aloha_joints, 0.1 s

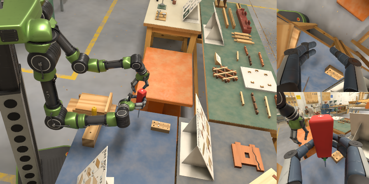R joints 19 -3 105 82 -91 18, 578 -165 1034, 85 49 -17, 50 -86 0, 35, tips 0 -26 144, 12 27 146, -12 26 146. L joints -19 28 76 -11 -74 -161, 643 47 924, -14 2 -99, 99 1 -14, 36, tips 0 27 145, 12 -26 146, -12 -26 147. Torso joints 677. Base. Camera 104 -1306 2108, 29 72 -64, 95 -30 9
[-0.327, 0.492, 1.333, -0.193, -1.300, -2.814, 0.28, 0.000, 0.027, 0.145, 0.012, -0.026, 0.146, -0.012, -0.026, 0.147, 0.326, -0.056, 1.829, 1.436, -1.584, 0.309, 0.28, 0.000, -0.026, 0.144, 0.012, 0.027, 0.146, -0.012, 0.026, 0.146, 0.677, 0.000, 0.000, 0.000]

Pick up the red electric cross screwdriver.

[-0.327, 0.491, 1.336, -0.193, -1.301, -2.814, 0.28, 0.000, 0.027, 0.145, 0.012, -0.025, 0.146, -0.012, -0.025, 0.147, 0.321, -0.057, 1.830, 1.432, -1.562, 0.313, 0.16, 0.000, 0.005, 0.130, 0.012, -0.001, 0.136, -0.012, -0.002, 0.135, 0.677, 0.000, 0.000, 0.000]
